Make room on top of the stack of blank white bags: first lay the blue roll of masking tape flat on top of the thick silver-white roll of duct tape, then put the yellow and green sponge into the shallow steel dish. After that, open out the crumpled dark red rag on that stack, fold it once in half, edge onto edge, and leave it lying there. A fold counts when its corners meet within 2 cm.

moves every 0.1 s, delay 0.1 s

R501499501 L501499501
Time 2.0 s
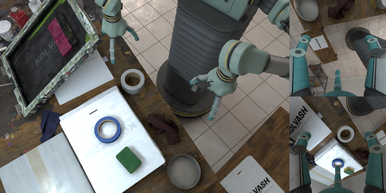C566 R471688395500600500577500436142t500418647i571541647m429541647e460636465 L558680334500600500423500564142t500582647i571459647m429459647e627638339

R501498503 L497498501500498501500
R502496506 L491497500500496503500
R504492510 L480495500500492506500
R505488514 L470493499500489509500
R507485518 L462491499501486511500
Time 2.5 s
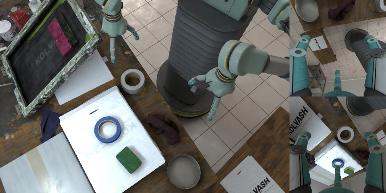C566 R472688396500600500577500436142t500418647i571541647m429541647e460636466 L556679334498600500421498561142t500582647i571459647m429459647e625639339

R507484520 L456490498501484513500
R508483521 L454490498501482514500
R508483522 L453490498501481515500
R509483522 L453490498501481515500
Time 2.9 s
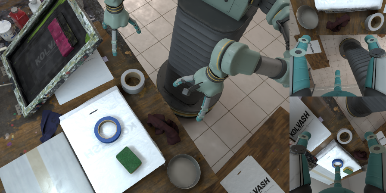C566 R473683402500600500577500436142t500418647i571541647m429541647e459633471 L542677333485599500413487547142t500582647i571459647m429459647e618641339

R509483522 L453490497501482515500
R509483521 L452490497501482514500
R508483521 L452490498501482514500
R508482521 L453490498501481514500
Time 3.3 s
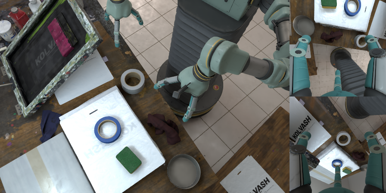C566 R476678409500600500577500436142t500418647i571541647m429541647e459631476 L526674331470595496408472528142t500582647i571459647m429459647e609645339

R508483521 L453490498500482515500
R509482522 L453490497500482515500e468514508
R509483521 L453490498500482515500e466515510
R509482521 L453490498501481515500
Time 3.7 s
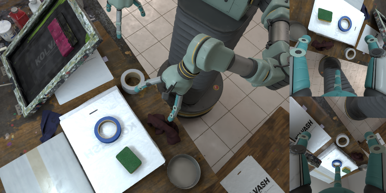C566 R478673415500600500577500436142t500418647i571541647m429541647e458628482 L510671330457590489410458509142t500582647i571459647m429459647e600648341

R509483521 L453491498501481515500
R509483521 L453490498501481515500
R509483521 L453490498500482514500e465504517
R509483521 L453490498500482514500e467497518
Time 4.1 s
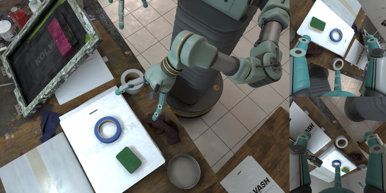C566 R480668422500600500577500436142t500418647i571541647m429541647e459625487 L494668328446582480418444490142t500582647i571459647m429459647e589651345

R509483521 L452490498500482514500e468492520
R509483521 L454490498501482515500e467492521
R509484520 L456491498501483514500e468491523
R508486517 L463492498500485512500e471492522
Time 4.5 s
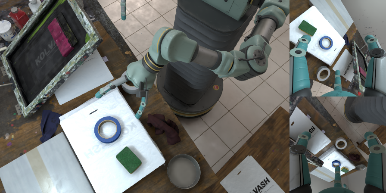C566 R482663428500600500577500436142t500418647i571541647m429541647e459623492 L478665327440574469431433475142t500582647i571459647m429459647e579649350

R507488513 L472493499500489509500e476492519
R505492508 L483495500500493506500e485494513
L492496500500496504500e491498508
Le494501505
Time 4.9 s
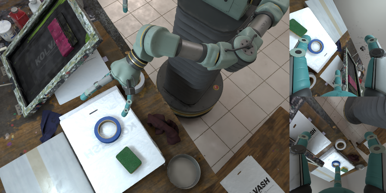C566 R484659433500600500577500436142t500418647i571541647m429541647e460621496 L467663326437567460443426465142t500582647i571459647m429459647e571646356

hold
hold
hold
hold
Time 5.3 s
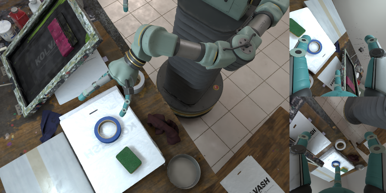C566 R484659433500600500577500436142t500418647i571541647m429541647e460621496 L466663326437566459445425464142t500582647i571459647m429459647e571646357

hold
R503498501 L503498501
R504497501 L504497501
hold
L504497500
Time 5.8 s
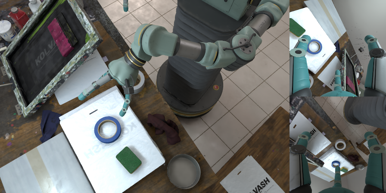C566 R484658434500600500577500436142t500418647i571541647m429541647e460621496 L466663326437566459445425464142t500582647i571459647m429459647e571646357

hold
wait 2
L502499501
R502502500 L502502501
R502507500e500509498 L502508501e497510502
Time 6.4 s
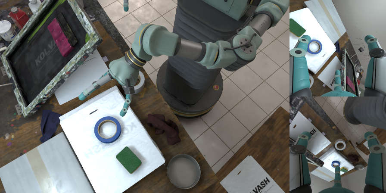C566 R485658434500600500577500436142t500418647i571541647m429541647e460621496 L467662326437566459445425464142t500582647i571459647m429459647e571646356

R502515500e500516498 L503515500e497517502
R502522500e500524498 L503522500e497525502
R501527500e499529498 L502527500e497529502
R501532500e498532498 L502531500e498532501
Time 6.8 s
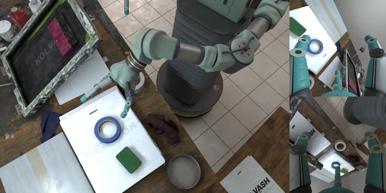C566 R485664434500600500577500436142t500418647i571541647m429541647e460625496 L467668326437566459445425464142t500582647i571459647m429459647e571650356

R502531500e498532498 L502531501e498532501
R502529500e499530498 L502529501e498531501
R502526500e500528498 L502526501e497529502
R502526500e500528498 L503526500e497528502
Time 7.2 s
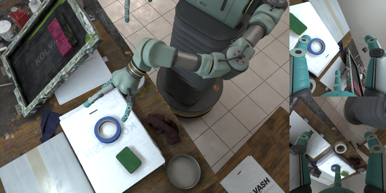C566 R485674434500600500577500436142t500418647i571541647m429541647e460635496 L467678326437566459445425465142t500582647i571459647m429459647e571660356

R502527500e500529498 L503526500e497529502
R502527500e500530498 L502527500e497530502
R502526500e500529498 L502526500e497529503
R502526500e500529498 L502526501e497530503
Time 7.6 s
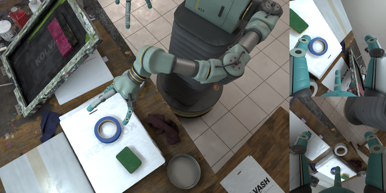C566 R485683434500600500577500436142t500418647i571541647m429541647e460644496 L467687326437566459445425464142t500582647i571459647m429459647e571669356

R502526500e500529498 L502526501e497530502
R502527501e500529498 L502527501e497530502
R502527501e500529498 L502527501e497530502
R502528500e499530498 L502528500e497530502
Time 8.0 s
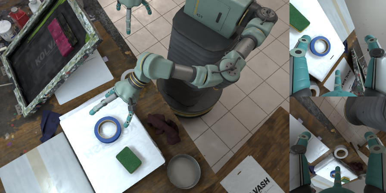C566 R485692434500600500577500436142t500418647i571541647m429541647e460653496 L467696326437566459445425464142t500582647i571459647m429459647e571678356

R502527500e500529498 L502527500e497529502
R502527500e500529498 L502527500e497530502
R502527500e500529498 L502527501e497530502
R502528500e500529498 L502527501e497530502
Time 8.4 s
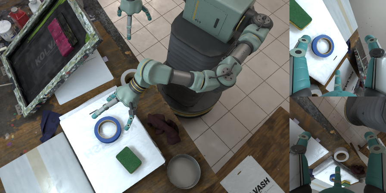C566 R485701434500600500577500436142t500418647i571541647m429541647e460662496 L467706326437566459445425464142t500582647i571459647m429459647e571687356

R501527500e500529498 L502527501e497530502
R501524500e501528498 L502524500e497528503
R501519500e502524498 L502519500e497524503
R502512500 L502512501e497517503
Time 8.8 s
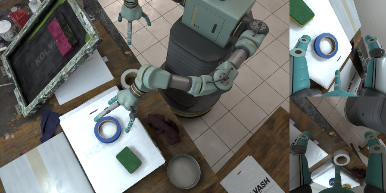C566 R485710434500600500577500436142t500418647i571541647m429541647e460671496 L467714326437566459445425464142t500582647i571459647m429459647e571697356

R502506501
L502501501
hold
hold
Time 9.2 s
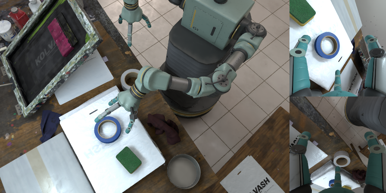C566 R485713434500600500577500436142t500418647i571541647m429541647e460675496 L467717326437566459445425464142t500582647i571459647m429459647e571700357

hold
hold
L498506498
L494513495
L488525490499500501500
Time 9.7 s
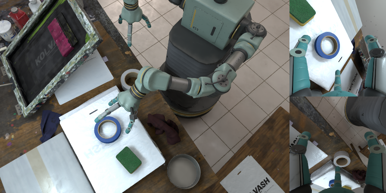C566 R485713434500600500577500436142t500418647i571541647m429541647e460675496 L467717326437566459445425464142t500582647i571459647m429459647e571701357

L483533486
L480533484499499502500
L480527484
R502499500 L482518487
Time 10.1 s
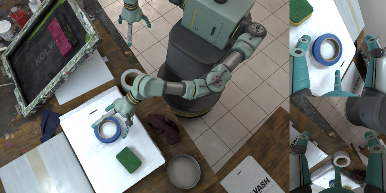C566 R485713434500600500577500436142t500418647i571541647m429541647e460675496 L461726322436565459445424465142t500582647i571459647m429459647e566706360

L486511490
hold
hold
L501499500
